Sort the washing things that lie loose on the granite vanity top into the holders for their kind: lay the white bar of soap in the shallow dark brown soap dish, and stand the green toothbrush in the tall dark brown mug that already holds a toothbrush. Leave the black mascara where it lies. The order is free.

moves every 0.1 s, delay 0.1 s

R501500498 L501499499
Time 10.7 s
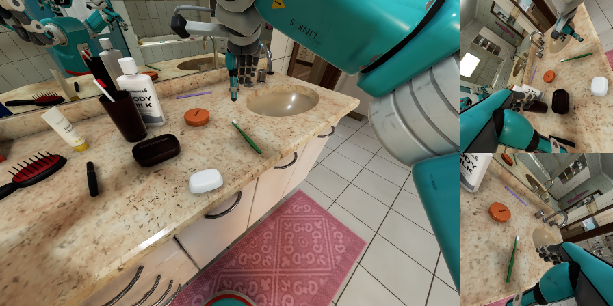C545 R505528322500600500513500599064t510492581i514569582m503570583r492570580l481569568e544512274 L455505288500600500488500401064t510508581i514431582m503430583r492430580l481431568e424498235

hold
Rr500493501l500499501 L501500498
Ri501500500m501500500r500472496l501484505 L501500498
Ri502500500r501461481l504464497
Rm501500500r502467465l505460478
Rm501500500r502485469l503475470
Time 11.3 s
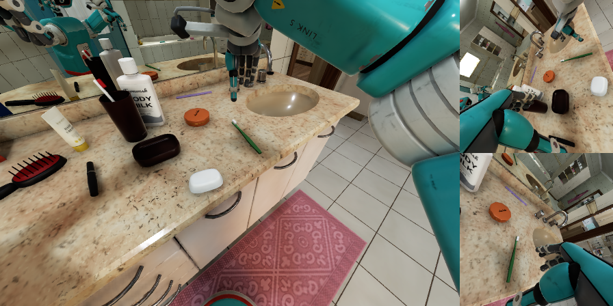C545 R505528322500600500513500599064t510492581i515569582m503570583r492541575l483550572e544512274 L455505288500600500488500401064t510508581i514431582m503430583r492430580l481431568e424499235

Rl501493478
Rr500500495l500501489
Rt500501500i500499500m500499500
R504504501t500514501i500486501m500488500r500500499
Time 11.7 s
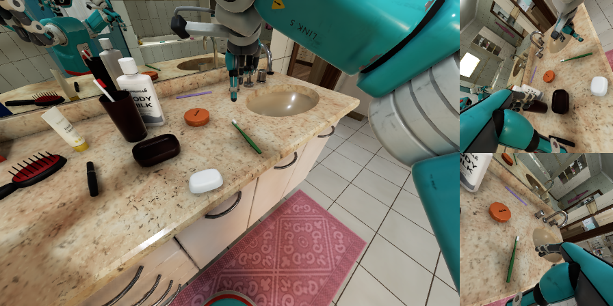C545 R505528322500600500513500599064t510492581i516569582m504570583r494526544l486525542e544512274 L455505288500600500488500401064t510508581i514431582m503430583r492430580l481431568e424499235

R509513505t500514501
R515521509500505501500t500512500i500489500m500488500
R517526511500512501500t500510500i500491500m500489500
R517527511501518501500t500513499i499494500m500492499l500500499
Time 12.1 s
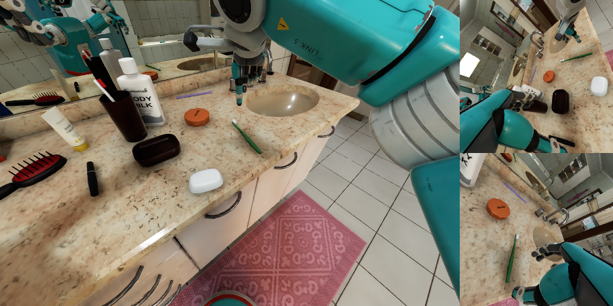C545 R508533324500600500515500599041t510506582i516556583m504558583r494526544l486526540e547515275 L455505288500600500488500401064t510508581i514431582m503430583r492430580l481431568e424498235

R515526510501522501500t500504500i500496500m500495500l500500499
R514524508501524502500t501513497i499493498m500493498
R513523507501524502500t500498500i500499499m500499500l500500501
R512522507501523501500i500501500l500500501
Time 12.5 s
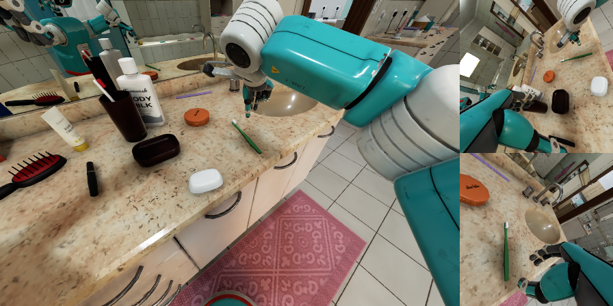C545 R514544329498600501544500590022t510516582i515548583m504548582r494526543l486526539e547520277 L455505288500600500488500401064t510508581i514431582m503430583r492430580l481431568e423499235

R511522506501523501500
R511523505501523501500
R511525505502524501500
R509525504502521501500t500499500
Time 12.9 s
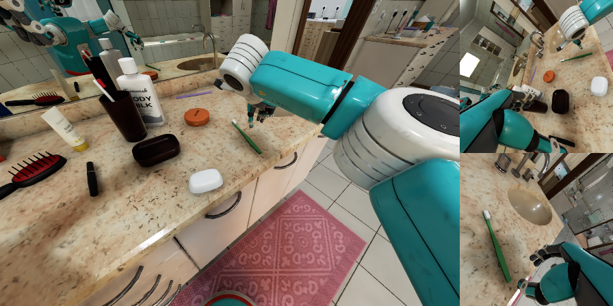C545 R519554333497600503572500569026t510513582i515549583m504549582r494526543l486526540e543525278 L455505288500600500488500401064t510508581i514431582m503430583r492430580l481431568e424499235

R506523502501517501500
R504519501501513501500
R503514499501509500500
R502508498501505500500
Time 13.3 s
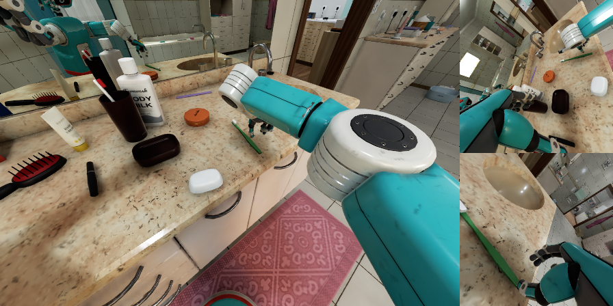C545 R522564335497600506588500548027t510513582i515549583m504549582r494526543l486526540e537531279 L455505288500600500488500401064t510508581i514431582m503430583r492430580l481431568e424499235

hold
hold
R501500497
hold
R502501497
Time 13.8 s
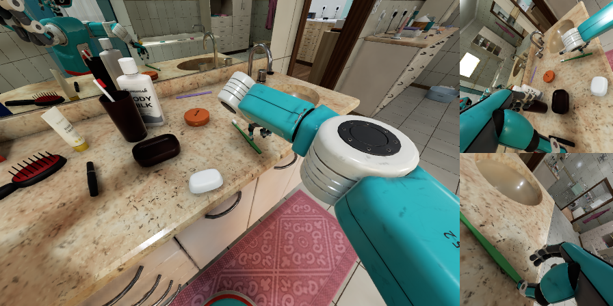C545 R522566335497600507590500544027t510513582i515549583m504549582r494526543l486526540e535532279 L455505288500600500488500401064t510508581i514431582m503430583r492430580l481431568e424498235

R502505497
R501510497499500500500
R501514497
R501516497
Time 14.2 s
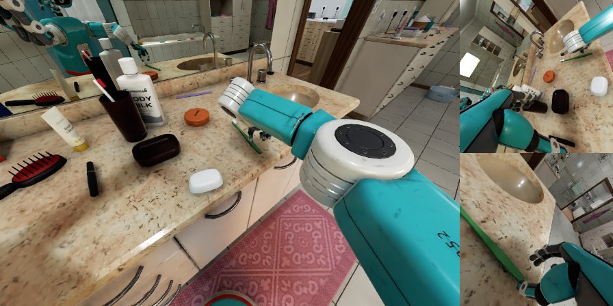C545 R522570335497600506590500544027t510513582i515549583m504549582r494526543l486526540e536533279 L455505288500600500488500401064t510508581i514431582m503430583r492430580l481431568e424498235

R501515497
R501513497
R501509497
R501505497
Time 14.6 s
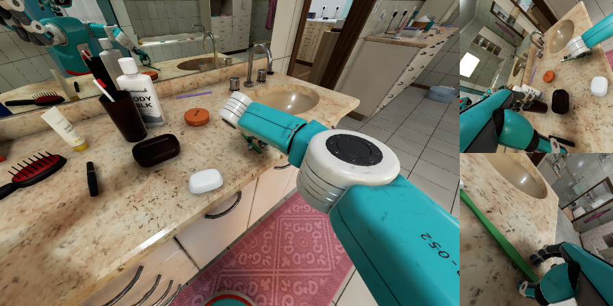C545 R522576335497600506590500544027t510513582i515549583m504549582r494526543l486526540e535537279 L455505288500600500488500401064t510508581i514431582m503430583r492430580l481431568e424498235

R501502497
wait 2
Rm500501501
R501501498
hold
Rm499501502
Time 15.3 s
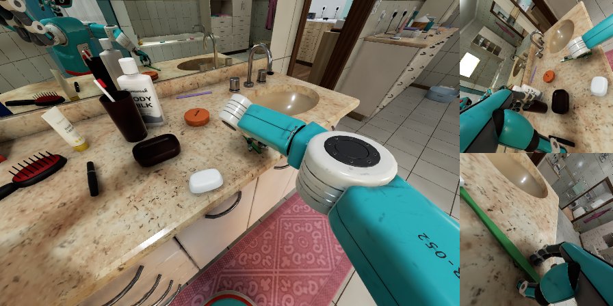C545 R522576335497600506590500544027t510513582i515549583m504549582r494526543l486526540e535537279 L455505288500600500488500401064t510508581i514431582m503430583r492430580l481431568e424498235

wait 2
R501501497t500504500i500495500m500496501
hold
Rt500504500i500495500m500495500
Rt500504500i500495500m500495500
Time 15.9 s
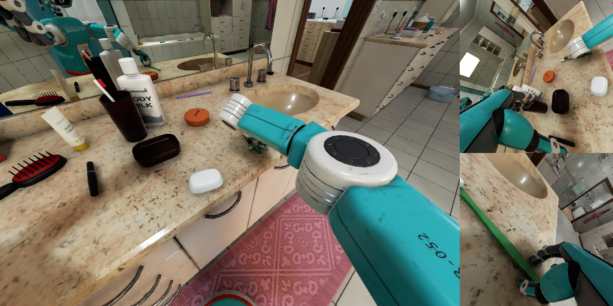C545 R522576335498600506590500544022t510515582i515545583m504548583r494526543l486526540e535537279 L455505288500600500488500401064t510508581i514431582m503430583r492430580l481431568e424498235

Rt500504500i500495500m500495500
Rt500504500i500495500m500495500
Rt500504500i500495500m500495500
Rt500504500m500495500
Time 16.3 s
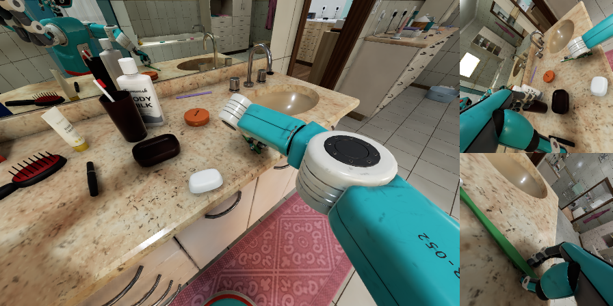C545 R522576335498600506590499544014t510519582i515540583m505546583r494526543l486526540e535537279 L455505288500600500488500401064t510508581i514431582m503430583r492430580l481431568e423499235

Rt500499500i500500499m500495500
Rt500504499i499496499m499499500
Rt501510497i499493498m499499499r500500499l500500499
Rt501513496i499491498m499498499r500500498l501500498
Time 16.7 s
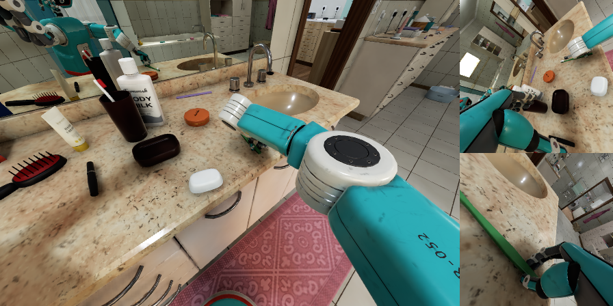C545 R522576335497600506590500544011t510520582i516539583m505542582r494526543l486526540e535537279 L455505288500600500488500401064t510508581i514431582m503430583r492430580l481431568e423499235

R501499497i499492497m500496498
R501496498i498491497m500496499r500500498l501500498
R501491498i498490496r500500498
R501487497t504511497l500500498
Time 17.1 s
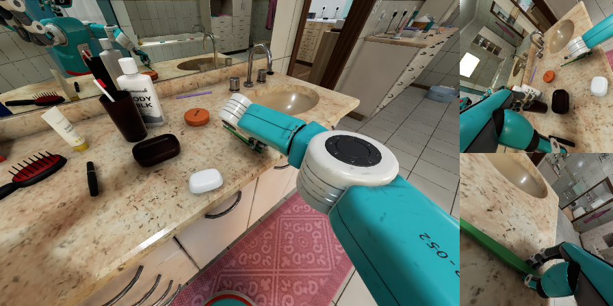C545 R522576335497600506590500544008t508522582i516538583m504542582r494526541l486526538e535537279 L455505288500600500488500401064t510508581i514431582m503430583r492430580l481431568e424499235

R501485497r500500498
R502486498
R502488498
R501491498t504512496i497492497r500501499l500500499
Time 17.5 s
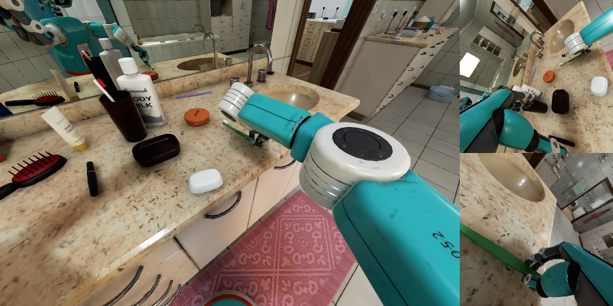C545 R522570335497600506590500544008t509522582i517537583m504541582r494526539l486526536e536534279 L455505288500600500488500401064t510508581i514431582m503430583r492430580l481431568e424498235

R501494497
hold
hold
hold
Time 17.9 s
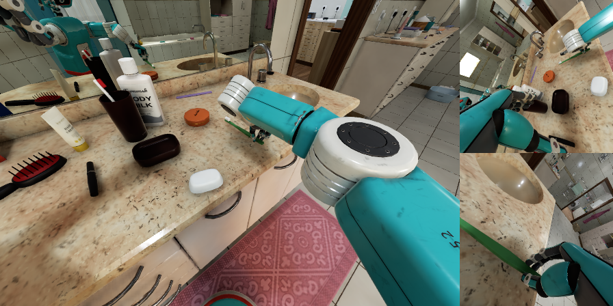C545 R522568335497600506590500544008t510522582i517538583m504541582r494527538l486526535e536532279 L455505288500600500488500401064t510508581i514431582m503430583r492430580l481431568e424498235

Rr499501499l500501499
R501499497500499500500
R498497495501494501500
R496494492501489501500
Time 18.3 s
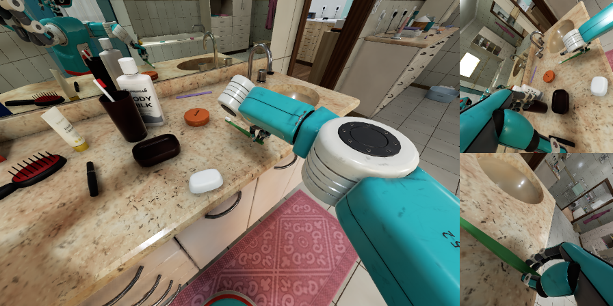C545 R522568334497600506589500545008t510522582i517538583m504541582r493528537l486527534e536532279 L455505288500600500488500401064t510508581i514431582m503430583r492430580l481431568e424498235

R493495489501483501500
R491497486502478501500t504512496i497490496l500501500
R490498486502476502500
R490500487502475502500e521506497
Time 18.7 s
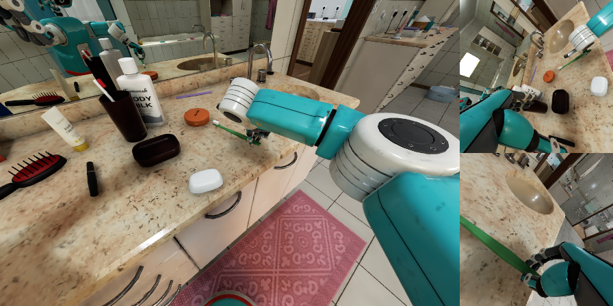C545 R518566330494600507574500568008t510522582i516538583m504540582r493528537l486527534e545531279 L455505288500600500488500401064t510508581i514431582m503430583r492430580l481431568e424498235

R490501487501475502500e518506497
R490503487501475502500
R490508487501477502500
R490514488501481502500
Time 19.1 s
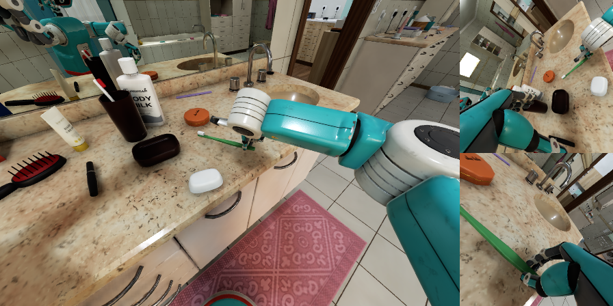C545 R511566322489599506544500590008t511521582i515538583m504540582r493528537l485528534e552532274 L453505284500600500488500401064t510508581i514431582m503430583r492430580l481431568e422498231

R494517492500488502500
R498517496t502512495i499490496m500499499
R501514498
R501509499
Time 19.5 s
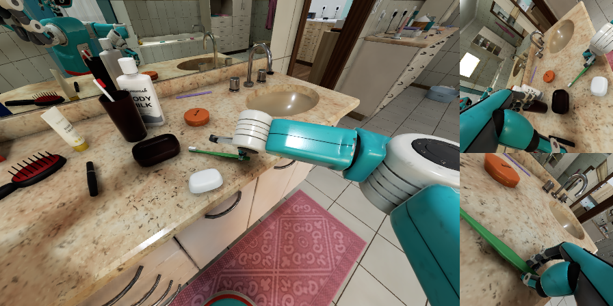C545 R509574319486599504530501595008t511522582i516538583m504540581r493528537l485528534e555536273 L453505284500600500488500401064t510508581i514431582m503430583r492430580l481431568e422498231

hold
R501501499
hold
hold
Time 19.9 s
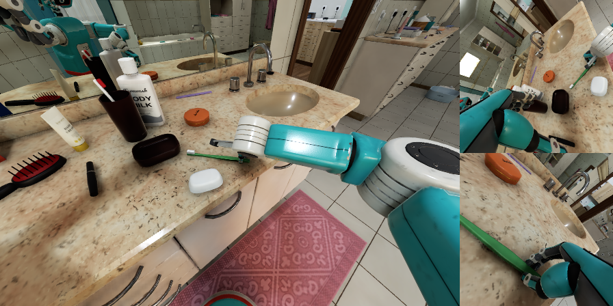C545 R509575319486599504531501595008t510522582i517538583m504541581r493528537l485528534e555537273 L453505284500600500488500401064t510508581i514431582m503430583r492430580l481431568e422498231

hold
hold
R501499498
R502498497
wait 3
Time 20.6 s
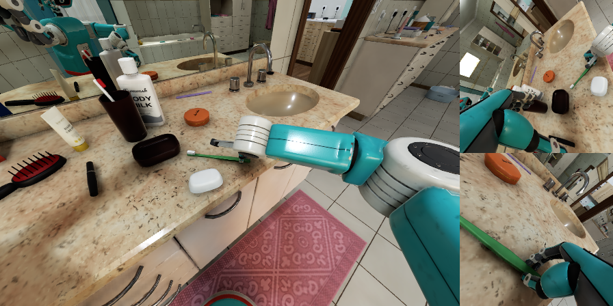C545 R509575319486599504531501595008t510522582i517538583m504541581r493528537l485528534e555537273 L453505284500600500488500401064t510508581i514431582m503430583r492430580l481431568e422498231

Rt501506498i498495498m500499500
Rt501500500i500499500m500499500
Rt500498500i500502500m500502500
Rt500496500i500504500m500505500
Rt500494500i500511499m500508500r500500501l500500501
Ri499509499m500504501r500499503l501498502
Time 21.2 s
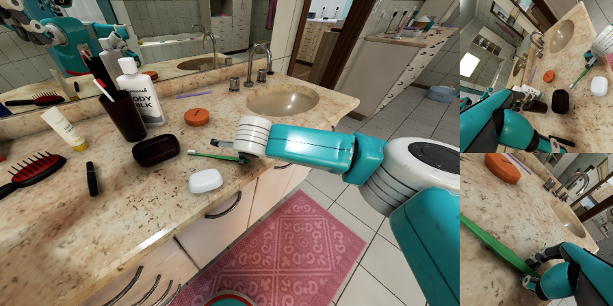C545 R509575319486599504531501595013t510519582i517540583m504543582r493528537l485528534e555537273 L453505284500600500488500401064t510508581i514431582m503430583r492430580l481431568e422498231

Ri499505499m500502501r500499502l500499502
Ri499501500r500498503l500499503
R501495499
R501488499r500499502l501499503
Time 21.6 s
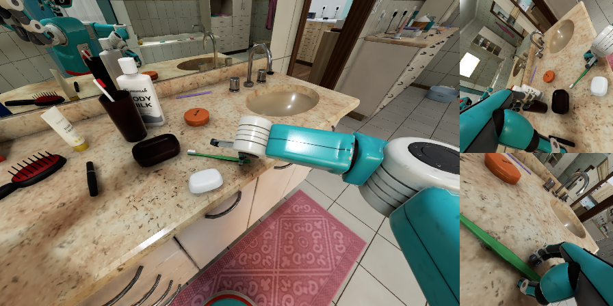C545 R509575319486599504531501595024t510514582i516548582m504547583r493527540l485526536e555537273 L453505284500600500488500401064t510508581i514431582m503430583r492430580l481431568e422498231

R503478497
R507468495r500500501
R517463492
R529464487
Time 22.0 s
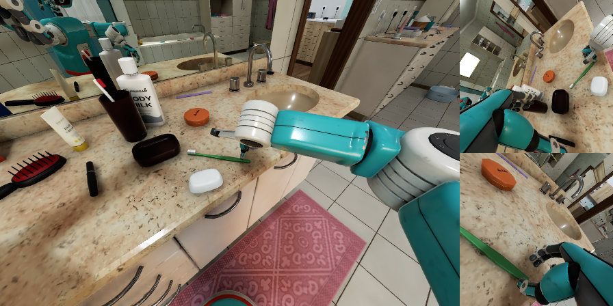C545 R510566318486599504531501595024t510514582i516548583m504547583r493526542l486525539e557532273 L453505284500600500488500401064t510508581i514431582m503430583r492430580l481431568e422498231

R539468482r500501501
R544474479
R545479479
R544482480
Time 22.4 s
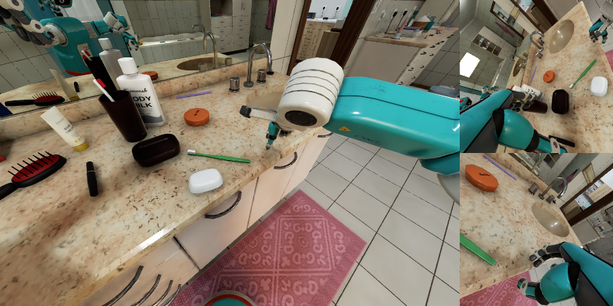C545 R525553312486599504531501595024t510514582i516548583m504547583r493526543l486525539e570526265 L453505284500600500488500401064t510508581i514431582m503430583r492430580l481431568e422498231

R539486483
R531490486
R520493490
R509497495
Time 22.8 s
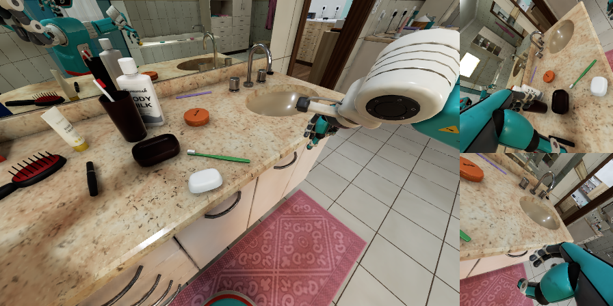C545 R542549307486599504530501595024t510514582i516548583m504547583r493527544l486525539e582527256 L454507286500600500488500401064t510508581i514431582m503430583r492430580l481431568e422500233

R502499498
hold
hold
hold
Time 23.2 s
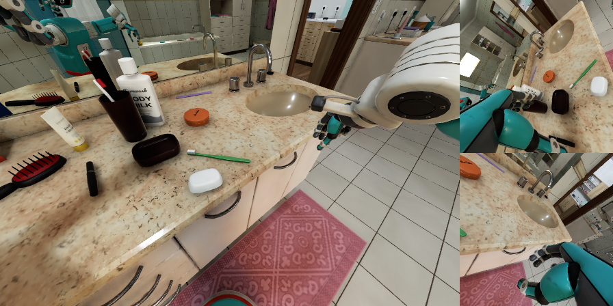C545 R544548306486599504530501595024t510514582i516548583m504547583r493527544l486525539e584527254 L454507286500600500488500401064t510508581i514431582m503430583r492430580l481431568e422500233

hold
R499500499
hold
hold
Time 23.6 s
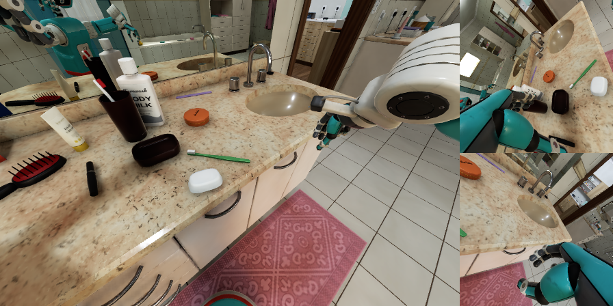C545 R544548306486599504531501595024t510514582i516548583m504547583r493527544l486525539e583527254 L454507286500600500488500401064t510508581i514431582m503430583r492430580l481431568e422500233

R500499499
hold
L501501499
L506508502500498499500
L512516505500497499500
L518525508500494498500
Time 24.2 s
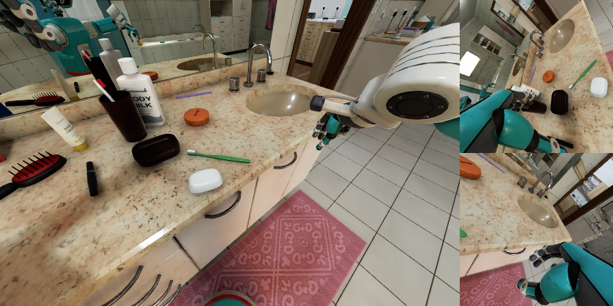C545 R544548306486599504530501595024t510514582i516548583m504547583r493527544l486525539e583527254 L455509287501600500490500400064t510508581i514431582m503430583r492430580l481431568e422500233

L523532510500492496500
L526537512500490495500
L527539512500488494500
L527540512501487494500e516487520
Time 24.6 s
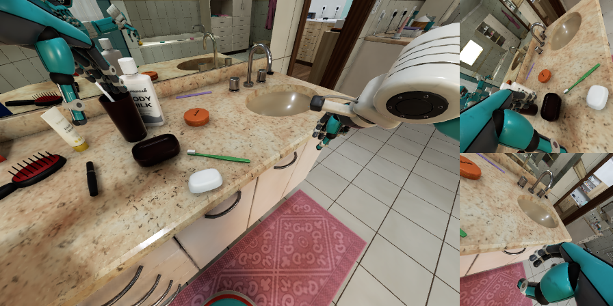C545 R544548306486599504531501595024t510514582i516548583m504547583r493527544l486525539e583527254 L465523292506600500503500400064t510508581i514431582m503430583r492430580l481431568e424498236

L527541512501487494500e516492529
L526541512501488494500e517497537
L525541512501488494500e519503542
L523542511501489495500e520509545
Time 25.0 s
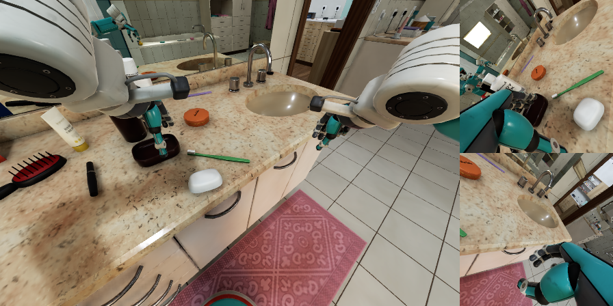C545 R544548306486599504531501595024t510514582i516548583m504547583r493527544l486525539e583527254 L477541298514599503521500402064t510508581i514431582m503430583r492430580l481431568e431494247

L521542509502490495500e519516546
L517538507502493496500e515521541
L512531505501496498500e511523532
L506523502e506520522
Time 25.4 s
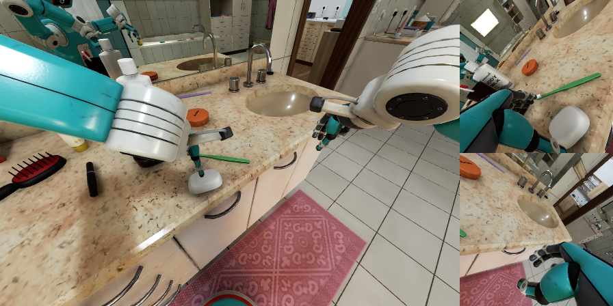C545 R544549306486599504530501595024t510514582i516548583m504547583r493527544l486525539e583527254 L485558302519598507532500405064t510508581i514431582m503430583r492430580l481431568e438500265

L502515500e502514513
L500507499
hold
hold
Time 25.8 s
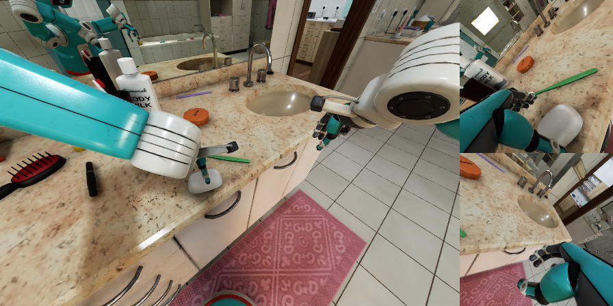C545 R544546304486599504531501595024t510514582i516548583m504547583r493527544l486525539e583525251 L486562301519598507533500406064t510508581i514431582m503430583r492430580l481431568e439504269

hold
hold
L499499499
L498499499
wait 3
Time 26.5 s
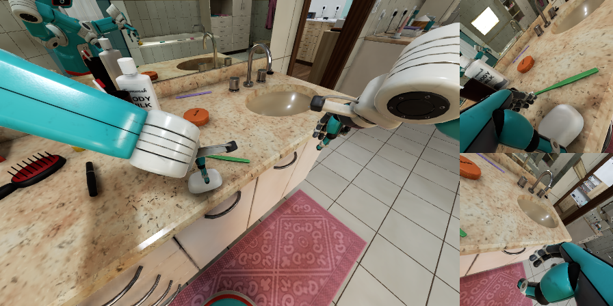C545 R543547306486599504531501595024t510514582i516548583m504547583r493527544l486525539e583526254 L486563303519598507533500406064t510508581i514431582m503430583r492430580l481431568e439505271

L500505499
L501511499500499500500e501511509
L500516498e500518512
L500518499500499499500e499520512
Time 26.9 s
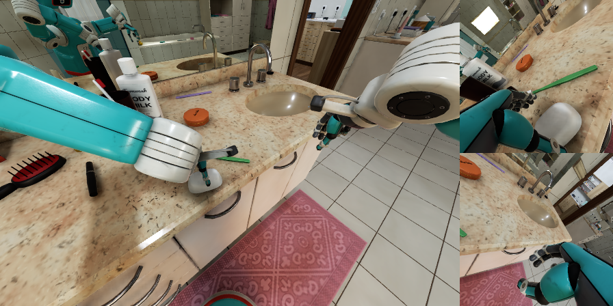C545 R544547306486599504531501595024t510514582i516548583m504547583r493527544l486525539e583526254 L486566303519598507533500406064t510508581i514431582m503430583r492430580l481431568e439507273

L500517499e500517510
L500514499e501514508
L499510498e501510505
L499506498e501506503
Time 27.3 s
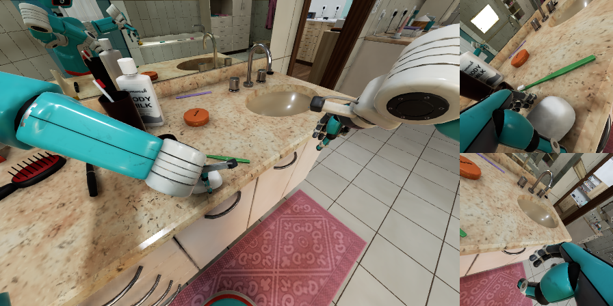C545 R545547307486599504531501595024t510514582i516548583m504547583r493527544l486525539e584526255 L488572305520598507534500406064t510508581i514431582m503430583r492430580l481431568e441513278

L499503499
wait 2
L500499499
Lt500495501i500504501m500505500r500505500l500503502
Li500505501
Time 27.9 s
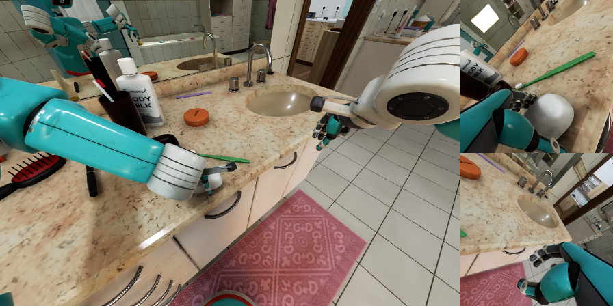C545 R544548306486599504530501595024t510514582i516548583m504547583r493527544l486525539e583527253 L487575303520598507534500406064t510508581i514431582m503430583r492430580l481431568e440516277

Lt500494500i500506500m500505500r500505500l500504502
Lt500496500i500504500m500505500r500505500l500504502
Lt500496500i500504500m500505500r500505500
Lt500495500i500505500m500505500r500505500l500503501
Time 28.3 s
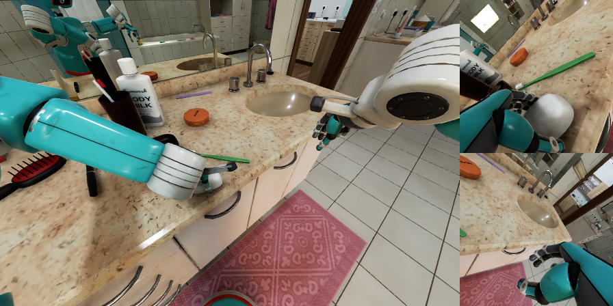C545 R544548306486599504530501595024t510514582i516548583m504547583r493527544l486525539e583527253 L487575303520598507534500406054t510501582i514438583m503437583r492436580l481436570e440516277

Lt500495500m500505500r500505500l501504501
Lt500496500i500504500m500505500r500505500l500504501
Lt500495500i500504500m500505500r500505500l500507501
Lt499500500i500504500m500499500r500505500l500507501
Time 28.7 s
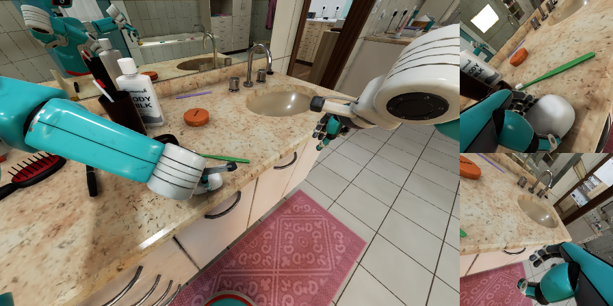C545 R545547307486599504531501595024t510514582i516548583m504547583r493527544l486525539e584526255 L488574305520598507534500406044t510496582i514442583m503442583r492443580l482441572e441515279

Lt500498500i500500499m500501500l500504500
Lt500490500i500503500m500502500r500501500
Lt501483499i500507500m500505500r500502500
Lt501480498i500509500m500505499r500503500
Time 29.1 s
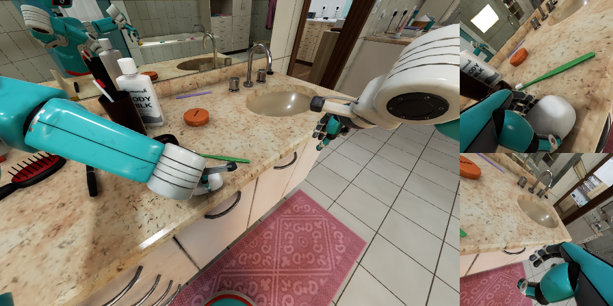C545 R544548306486599504530501595024t510514582i516548583m504547583r493527544l486525539e583527253 L487575303520598507534500406043t510496582i514444582m503443583r492445580l482447572e440516277

hold
L500497499t500481497i500510499m500507499l500501500
L500493499
L499488499t499482497r501504499
